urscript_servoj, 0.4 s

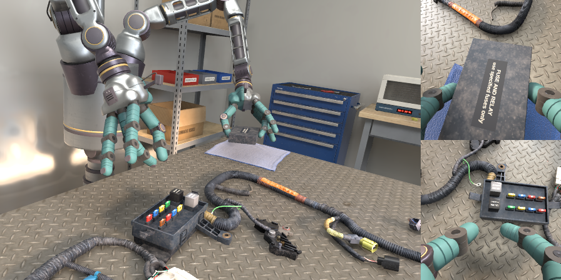R joints 35 35 7 109 106 2 -68, 761 -455 167, 57 8 -82, 25 -97 7, 36, tips 0 -36 232, 37 164 207, 0 29 234, -37 164 207. L joints 36 48 18 110 67 17 -67, 731 173 120, 44 -58 -69, -85 -51 -11, 111, tips 0 73 232, 37 -125 232, 0 -66 234, -37 -125 232. Torso joints 160. Camera 1323 -1115 475, -49 83 -28, 84 53 11
servoj([0.6078, 0.6162, 0.1305, 1.9003, 1.8553, 0.0399, -1.1794]) # right
rq_move(209) # right
set_thumb([0.000, -0.036, 0.232]) # right
set_index([0.037, 0.164, 0.207]) # right
set_middle([0.000, 0.029, 0.234]) # right
set_ring([-0.037, 0.164, 0.207]) # right
servoj([0.6330, 0.8373, 0.3081, 1.9279, 1.1718, 0.2886, -1.1660]) # left
rq_move(115) # left
set_thumb([0.000, 0.073, 0.232]) # left
set_index([0.037, -0.125, 0.232]) # left
set_middle([0.000, -0.066, 0.234]) # left
set_ring([-0.037, -0.125, 0.232]) # left
set_torso([0.160])

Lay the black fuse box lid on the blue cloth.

servoj([0.6321, 0.6973, 0.2050, 1.8009, 1.8284, -0.0209, -1.1637]) # right
rq_move(207) # right
set_thumb([0.000, -0.035, 0.232]) # right
set_middle([0.000, 0.031, 0.235]) # right
servoj([0.7119, 0.8839, 0.2463, 1.8631, 1.0997, 0.3740, -1.1864]) # left
rq_move(134) # left
set_thumb([0.000, 0.056, 0.231]) # left
set_middle([0.000, -0.043, 0.232]) # left
